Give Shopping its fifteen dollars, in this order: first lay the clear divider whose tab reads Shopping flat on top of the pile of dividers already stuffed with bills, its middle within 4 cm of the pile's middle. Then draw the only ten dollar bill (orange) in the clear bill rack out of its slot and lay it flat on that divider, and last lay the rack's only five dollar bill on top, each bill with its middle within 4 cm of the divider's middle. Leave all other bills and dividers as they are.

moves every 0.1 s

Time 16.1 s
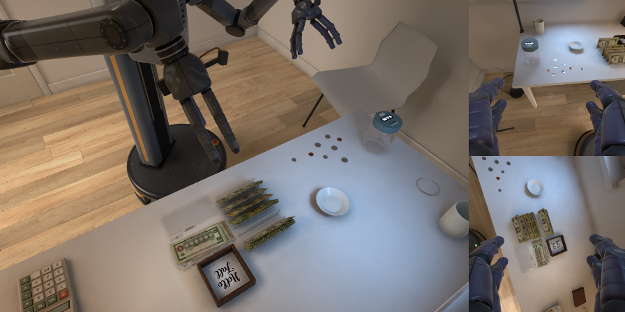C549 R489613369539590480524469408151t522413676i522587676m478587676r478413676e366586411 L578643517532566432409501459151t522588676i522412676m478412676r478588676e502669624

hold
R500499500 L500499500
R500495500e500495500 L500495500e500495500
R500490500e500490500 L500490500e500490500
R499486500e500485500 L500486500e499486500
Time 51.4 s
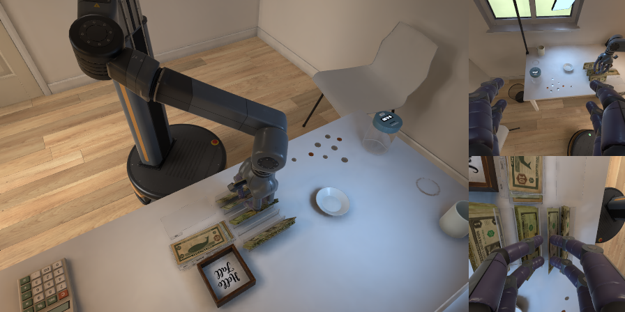C549 R512688376489598518449479583010t522485676i522515676m478514676r478485676e426582400 L578578517532566432409501459151t522588676i522412676m478412676r478588676e502604624

R498512503
R498512504499501500500
R498511505
R497508505
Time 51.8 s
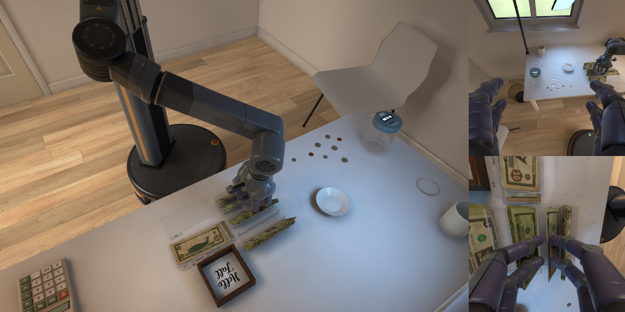C549 R511693378489598518450479584010t522485676i522515676m478514676r478485676e426584401 L578578516532566432409501459151t522588676i522412676m478412676r478588676e502604624

R497505504
R498503503
R499502502
hold
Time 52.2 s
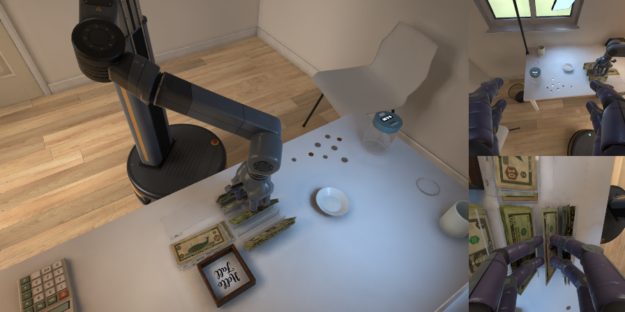C549 R510695379489598517450479584010t522485676i522515676m478514676r478485676e425584401 L578578517532566432409501459151t522588676i522412676m478412676r478588676e502604624

Rt500504500i500496500m500496500r500504500
R499500501i500495500m500495500r500505500
Rt500505500i500495500m500495500r500505500
Rt500504500i500495500m500495500r500505500
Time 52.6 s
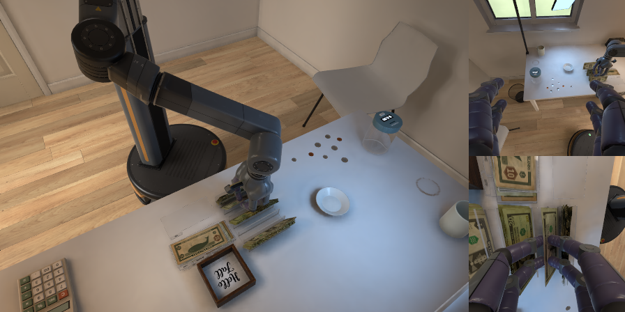C549 R510695379489598517450479584001t522489676i522510676m478510676r478490676e425584401 L578578517532566432409501459151t522588676i522412676m478412676r478588676e502604624

Rt500504500i500495500m500495500r500505500
R500499501t500505500i500495500m500494500r500506500
Rt500506500i500494499m500493499r500507499
R499498501t500504499i500493499r500508498
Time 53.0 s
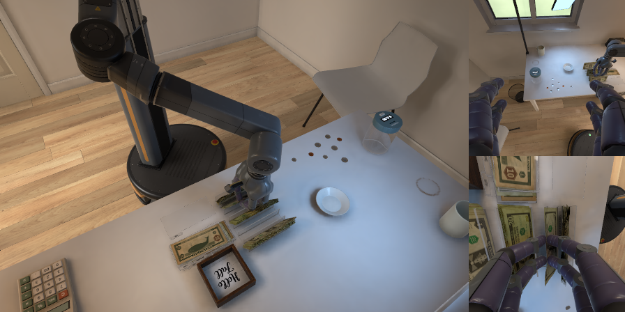C549 R510695379489598517450479584000t522492677i522509678m478509678r478491678e425584401 L578578517532566432409501459151t522588676i522412676m478412676r478588676e502604624

R499497501t500506497i500491496m500490496r500510496
Rt500508496i500488495m500487494r500512494
hold
Rr500512495
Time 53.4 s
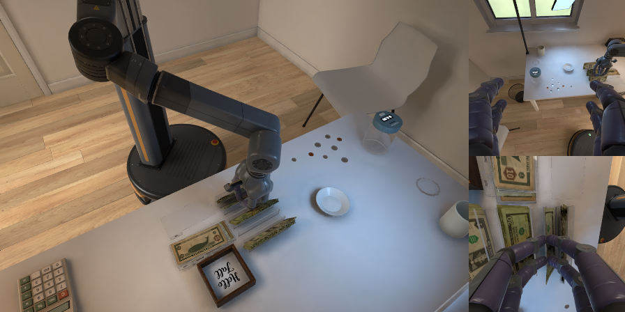C549 R510694379489598517450480584000t522492677i522508677m478509678r478491677e424583401 L578578517532566432409501459151t522588676i522412676m478412676r478588676e502604624

hold
Rm500487495
hold
R500498500
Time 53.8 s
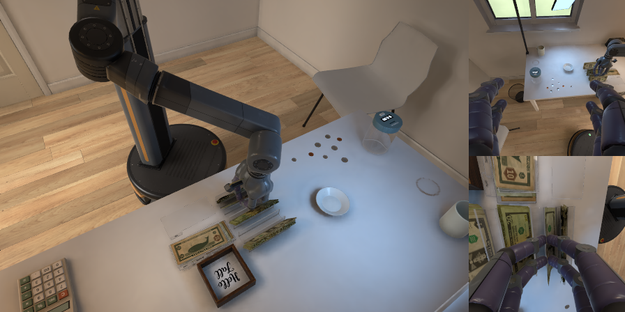C549 R510694379489598517450479584000t522492677i522508677m478510679r478492677e424583401 L578578517532566432409501459151t522588676i522412676m478412676r478588676e502604624

R500496500
R501492499501500499500
R501488499
R501482499499500499500
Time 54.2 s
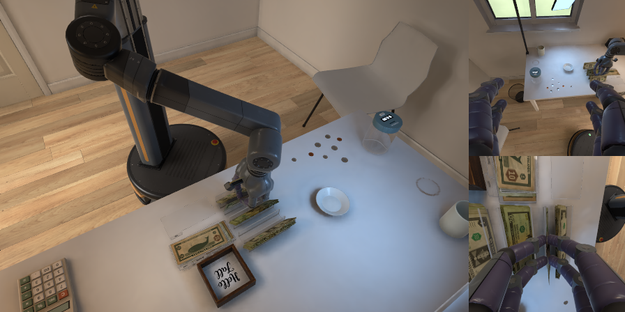C549 R510691379490598518450479584000t522492677i522508677m478509679r478492677e423582400 L578578517532566432409501459151t522588676i522412676m478412676r478588676e502604624

R500477500497500498500
R499472498494500496500
R497472496490500494500
R491477492486500492500
